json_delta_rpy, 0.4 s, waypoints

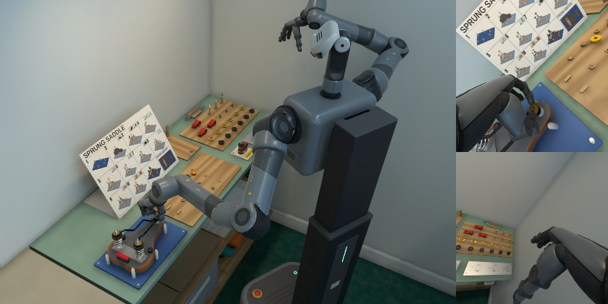R 550 -254 501, 0 0 -100, 100 0 0, 96, tips 17 -13 122, 29 106 123, 6 107 125, -18 107 121. L 293 542 81, -12 -3 -99, -94 -32 12, 6, tips 16 -29 108, 25 -58 109, 6 -45 63, -14 -43 56. Base. Camera -789 953 1287, 65 -44 -62, -54 -84 3

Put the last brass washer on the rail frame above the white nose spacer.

{"right": {"position": {"x": 0.2, "y": 0.2, "z": 0.0}}, "left": {"position": {"x": 0.1, "y": 0.0, "z": -5.1}, "grip": 0.09, "thumb": {"thumb_x": 0.3, "thumb_y": 2.0, "thumb_z": 0.0}, "index": {"index_x": 0.0, "index_y": -1.0, "index_z": 0.0}, "middle": {"middle_x": 0.0, "middle_y": 0.0, "middle_z": -0.1}, "ring": {"ring_x": 0.1, "ring_y": 0.0, "ring_z": -0.1}}, "base": {"forward": 0.0, "left": 0.1, "turn_left": 0.0}}
